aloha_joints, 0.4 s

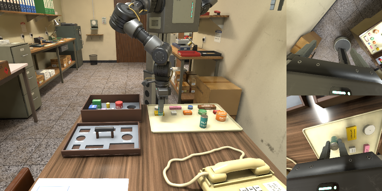R joints 67 58 -107 93 -54 -14 -113, 423 -446 75, 0 0 -100, -83 56 0, 25. L joints 142 31 -140 86 -77 44 130, 539 376 566, 0 0 -100, 0 -100 0, 110. Torso joints 912. Base. Camera 1045 -1031 489, -74 56 -37, 60 80 0
[2.481, 0.543, -2.443, 1.503, -1.348, 0.760, 2.275, 1.00, 1.164, 1.006, -1.863, 1.618, -0.938, -0.245, -1.977, 0.23, 0.912, 0.000, 0.000, 0.000]

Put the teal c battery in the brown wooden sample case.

[2.482, 0.542, -2.442, 1.504, -1.348, 0.760, 2.277, 1.00, 1.255, 1.237, -1.836, 1.827, -1.045, -0.232, -2.003, 0.15, 0.912, 0.000, 0.000, 0.000]
